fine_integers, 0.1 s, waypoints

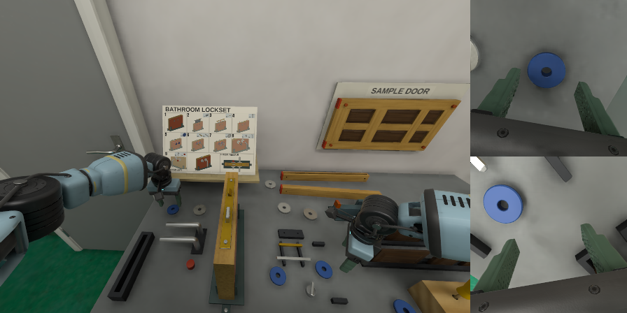R 408 -333 877, 0 0 -100, 87 -50 0, 74. L 601 290 866, 0 -1 -100, -2 100 -1, 65. Base. Head 2 35. Camera 140 3 1429, 82 3 -57, 3 -100 0
40778,-33341,87745,-27193,-15700,-97,7403,60059,29044,86646,-329,31378,-131,6547,0,0,0,339,6033

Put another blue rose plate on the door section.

39784,-30573,87945,-27193,-15692,-99,7403,59969,28740,85046,-429,31327,-115,6547,7,20,3,367,5895
